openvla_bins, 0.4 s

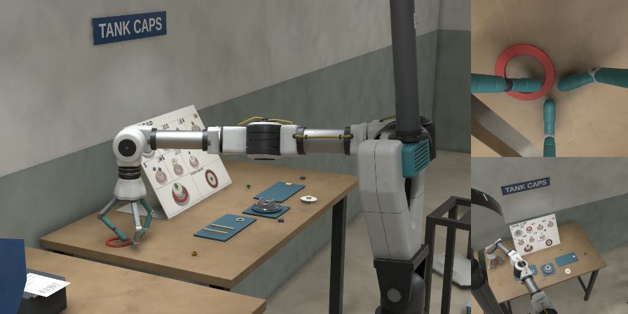R -283 248 2001, -2 97 25, 99 5 -12, 23, tips 0 -18 168, 15 9 168, -15 9 168. Base. Camera 731, 0 -97 -25

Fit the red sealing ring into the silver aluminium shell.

128 131 129 129 131 126 33 128 128 128 128 128 128 128 128 128 128 128 128
